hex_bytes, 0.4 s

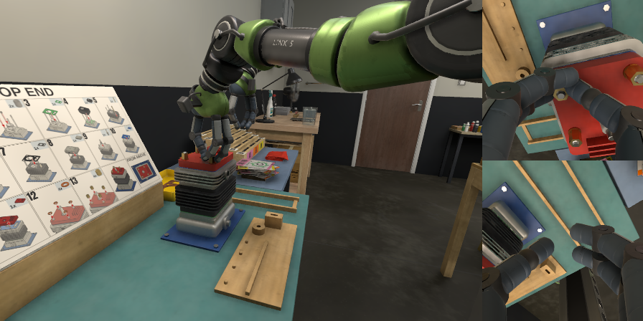R 5 105 784, 1 100 0, 73 0 68, 15, tips 0 -16 145, 12 15 147, -12 16 147. L -65 145 541, 0 100 0, -80 0 60, 0, tips 0 11 144, 12 4 141, -12 -14 147. Base. Camera 354, 1 27 96, 100 -4 0

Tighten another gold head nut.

7353FB856679617531E208008008008008008008008008007FC8027A880380973AFAD80081F7FF8007DD8078007DF805800800800
